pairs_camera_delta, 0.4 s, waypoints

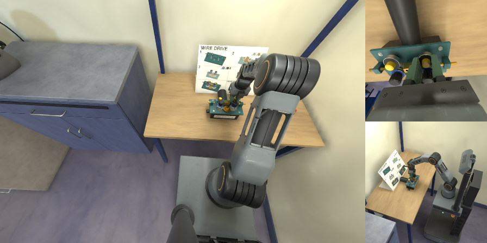R 307 -136 770, 0 50 86, 100 -1 0, 24. Base. Head 5 60. Camera 716, 0 -51 -86

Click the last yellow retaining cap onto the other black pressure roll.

position x=+0 y=-3 z=-8 rotation rx=+0.0 ry=-0.1 rz=+0.0 grip=+7 | base forward=+0 left=+0 turn_left=+0.0
